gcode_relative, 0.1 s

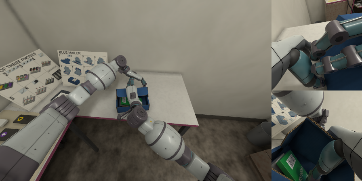R 672 7 114, 72 -4 -69, 69 12 71, 119, tips 20 -13 152, 30 129 154, 6 129 154. L 741 -32 61, -34 -3 -94, -15 99 2, 81, tips 21 -7 153, 30 -108 155, 6 -108 155. Base. Head -2 47. Camera 180 -3 651, 69 -2 -73, -3 -100 0

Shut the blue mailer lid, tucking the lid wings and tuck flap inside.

T1 G91 G1 X-0.5 Y-0.4 Z2.1 A0.2 B0.1 C0.0 S119.0
T2 G91 G1 X0.0 Y0.0 Z0.0 A0.0 B0.0 C0.0 S81.1
